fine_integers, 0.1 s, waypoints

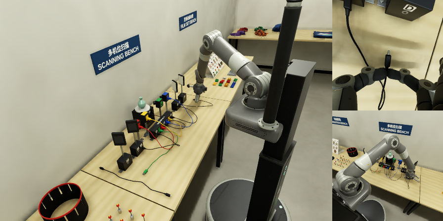R 644 -298 55, 20 -14 -97, 36 -91 20, 0, tips 0 -14 158, 30 116 164, 0 8 160, -30 119 162. Base. Camera -273 1027 956, 60 -60 -52, -74 -67 -8
64372,-29763,5543,28992,5781,2504,0,0,-1421,15788,3034,11616,16415,0,772,15993,-3035,11937,16171,0,0,0

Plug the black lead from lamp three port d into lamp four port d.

68357,-30770,3642,28992,4249,2480,0,0,-1149,15664,3034,11606,16423,0,291,15732,-3034,11969,16195,9,0,5
